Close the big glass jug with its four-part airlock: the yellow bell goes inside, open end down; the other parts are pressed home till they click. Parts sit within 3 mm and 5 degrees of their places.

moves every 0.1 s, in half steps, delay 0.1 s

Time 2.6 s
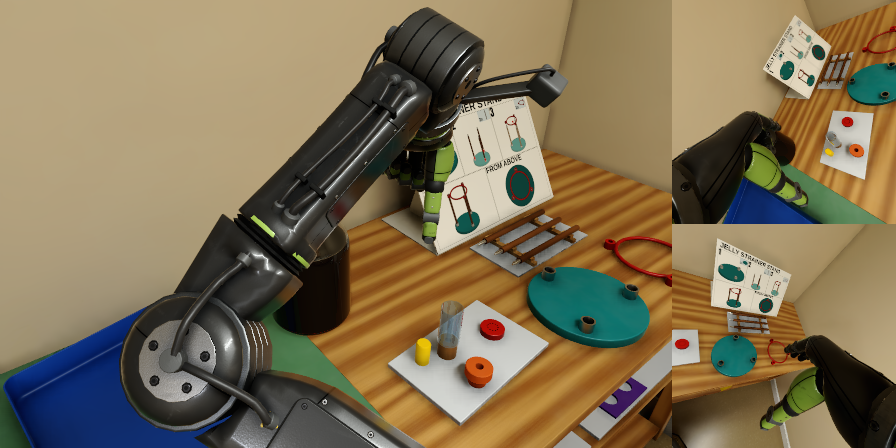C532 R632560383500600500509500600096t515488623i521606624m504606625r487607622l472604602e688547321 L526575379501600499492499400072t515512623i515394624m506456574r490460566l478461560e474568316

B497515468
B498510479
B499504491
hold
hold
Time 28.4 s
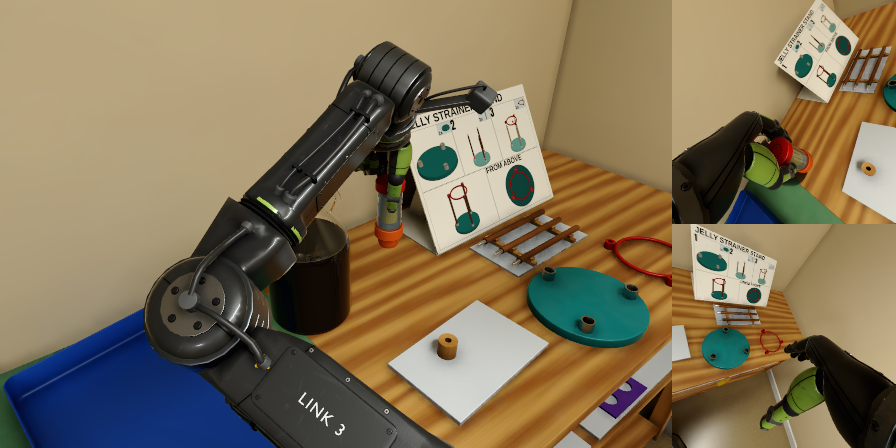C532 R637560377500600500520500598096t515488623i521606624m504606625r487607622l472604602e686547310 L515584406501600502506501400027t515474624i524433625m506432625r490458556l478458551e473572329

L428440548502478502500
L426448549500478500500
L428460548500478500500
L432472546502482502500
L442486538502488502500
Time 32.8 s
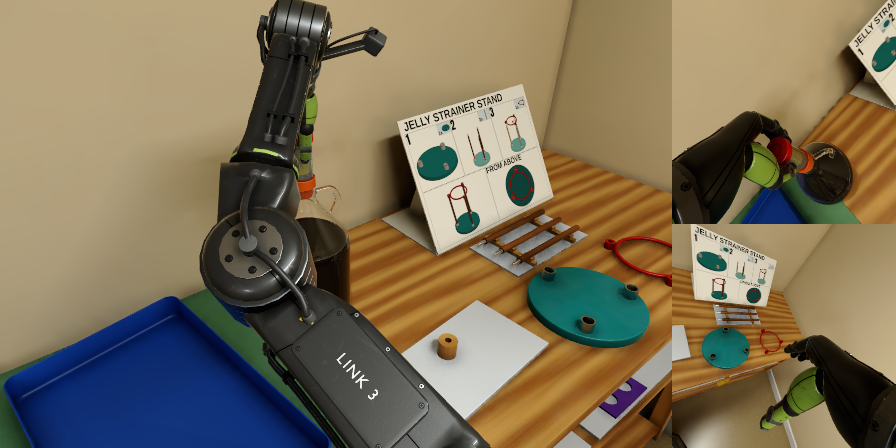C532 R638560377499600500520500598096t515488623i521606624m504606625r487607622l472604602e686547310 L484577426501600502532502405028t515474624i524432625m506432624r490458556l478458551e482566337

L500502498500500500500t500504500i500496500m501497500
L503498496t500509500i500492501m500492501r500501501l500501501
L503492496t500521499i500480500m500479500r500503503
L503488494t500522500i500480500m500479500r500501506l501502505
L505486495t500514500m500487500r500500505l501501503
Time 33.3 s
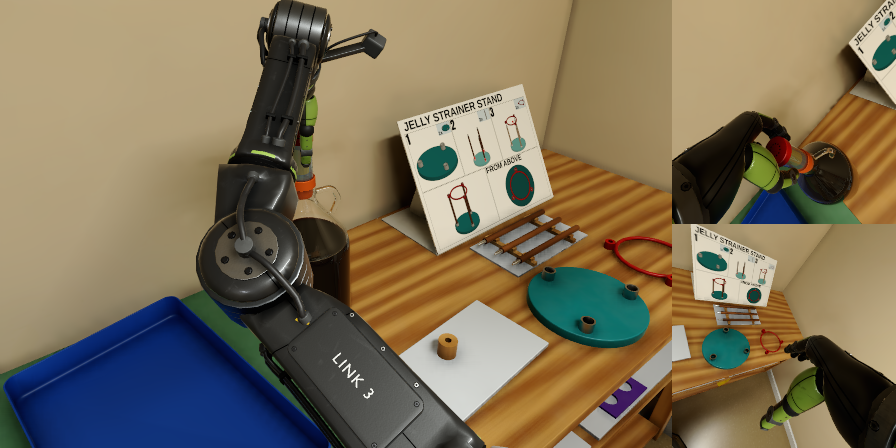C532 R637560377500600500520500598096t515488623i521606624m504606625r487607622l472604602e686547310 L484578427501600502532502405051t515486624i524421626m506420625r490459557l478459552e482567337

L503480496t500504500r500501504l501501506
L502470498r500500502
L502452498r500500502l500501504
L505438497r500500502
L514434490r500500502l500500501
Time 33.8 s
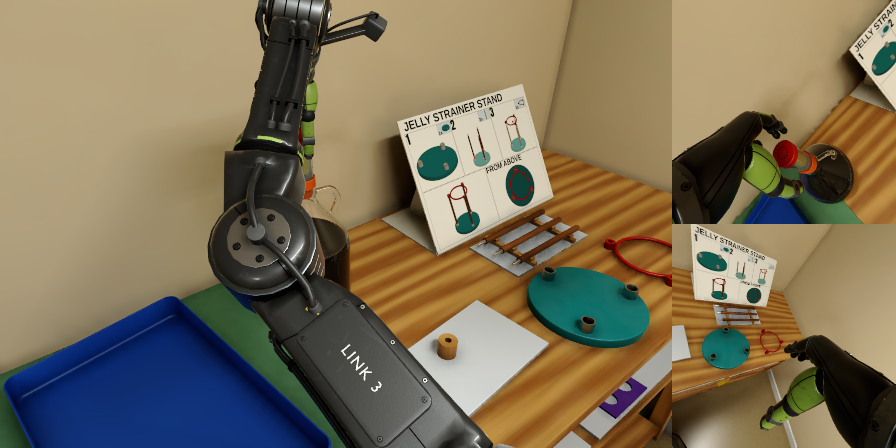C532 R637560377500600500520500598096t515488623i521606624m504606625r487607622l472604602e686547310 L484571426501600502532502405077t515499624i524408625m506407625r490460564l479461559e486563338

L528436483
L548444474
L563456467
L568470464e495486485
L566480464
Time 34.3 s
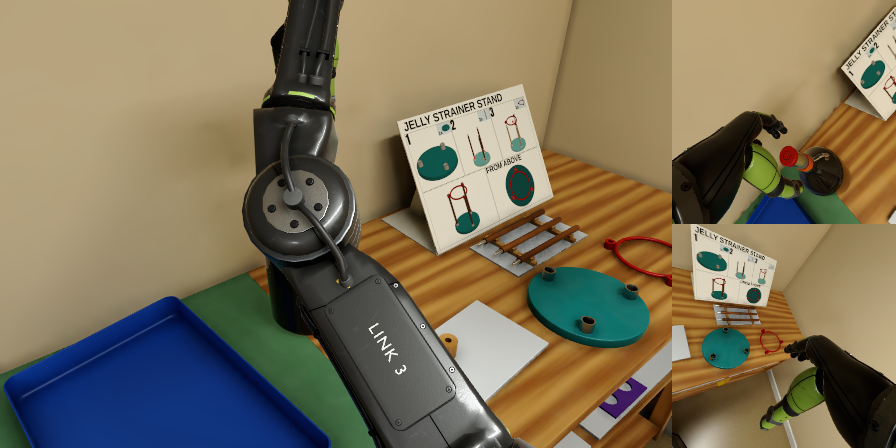C532 R637560377500600500520500598096t515488623i521606624m504606625r487607622l472604602e686547310 L493556422501600502532502405077t515499624i524408625m506407625r490460566l478461560e493555339

L550488471
L532492482
L516494491
hold
hold
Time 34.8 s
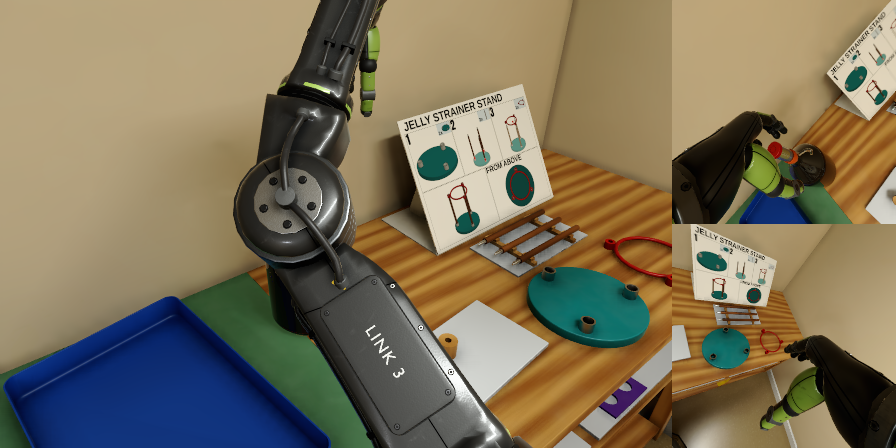C532 R637560377500600500520500598096t515488623i521606624m504606625r487607622l472604602e686547310 L505553416501600502532502405077t515499624i524408625m506407625r490460566l479461560e492553337

hold
hold
hold
hold
hold
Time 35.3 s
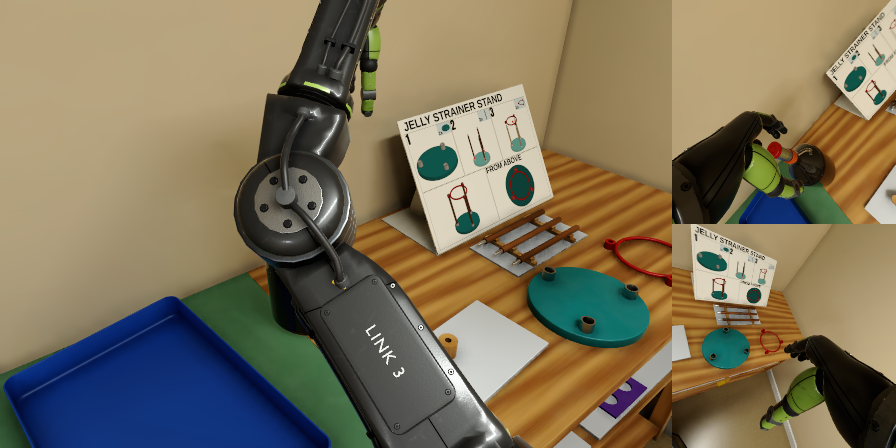C532 R637560377500600500520500598096t515488623i521606624m504606625r487607622l472604602e686547310 L505553416501600502532502405077t515499624i524408625m506407625r490460566l479461560e492553337

hold
hold
hold
hold
hold
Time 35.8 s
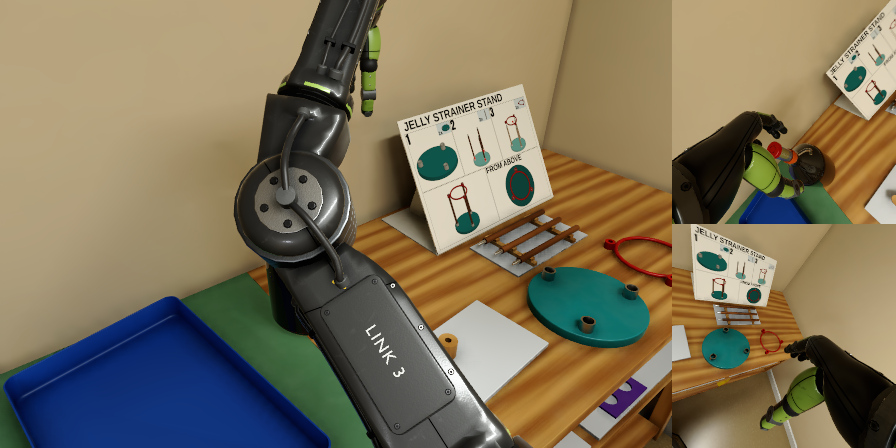C532 R637560377500600500520500598096t515488623i521606624m504606625r487607622l472604602e686547310 L505553416501600502532502405077t515499624i524408625m506407625r490460566l479461560e492553337

done
